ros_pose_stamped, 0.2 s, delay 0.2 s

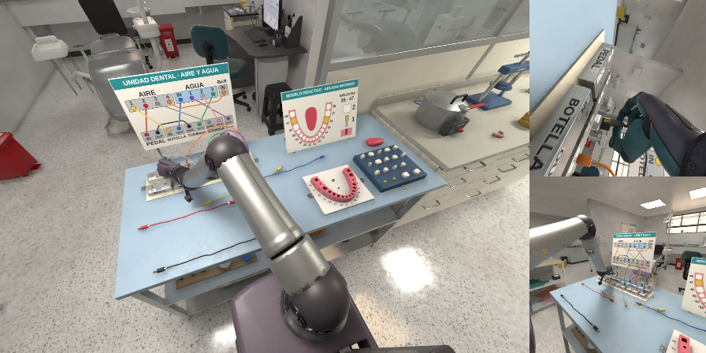R 774 309 900, 91 -13 -40, 18 98 9, 1, tips 18 35 106, 19 57 107, 7 45 62, -11 43 56, -22 42 51. Base. Camera 16 130 1605, 60 -21 -77, -33 -94 0
pose: {position: {x: 0.7742, y: 0.3091, z: 0.9001}, orientation: {x: 0.101, y: 0.831, z: -0.013, w: 0.546}}
gripper: {position: 0.0010}
thumb: {thumb_x: 0.0183, thumb_y: 0.0349, thumb_z: 0.1058}
index: {index_x: 0.0185, index_y: 0.0567, index_z: 0.1074}
middle: {middle_x: 0.0067, middle_y: 0.0450, middle_z: 0.0621}
ring: {ring_x: -0.0106, ring_y: 0.0435, ring_z: 0.0555}
little: {little_x: -0.0219, little_y: 0.0422, little_z: 0.0508}
base: {forward: 0.0000, left: 0.0000, turn_left: 0.000}

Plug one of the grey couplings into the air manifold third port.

pose: {position: {x: 0.8000, y: 0.2999, z: 0.8859}, orientation: {x: 0.100, y: 0.830, z: -0.011, w: 0.548}}
gripper: {position: 0.0000}
thumb: {thumb_x: 0.0203, thumb_y: 0.0489, thumb_z: 0.0988}
index: {index_x: 0.0215, index_y: 0.0437, index_z: 0.0994}
middle: {middle_x: 0.0067, middle_y: 0.0457, middle_z: 0.0613}
ring: {ring_x: -0.0108, ring_y: 0.0438, ring_z: 0.0551}
little: {little_x: -0.0215, little_y: 0.0422, little_z: 0.0509}
base: {forward: 0.0001, left: -0.0001, turn_left: 0.000}
